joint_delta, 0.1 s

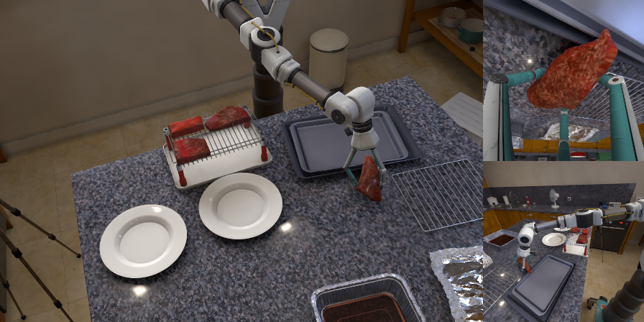R joints 80 -16 -91 18 -101 60 135, 755 198 28, 35 14 -92, 11 98 19, 55, tips 0 -43 199, 25 15 199, -25 17 200. Torso joints 450. Base. Camera 1710 -300 1258, -68 6 -73, 16 98 -7

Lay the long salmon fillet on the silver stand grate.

R497487500476500500487496t500504500i500499500m501497499 B500500500
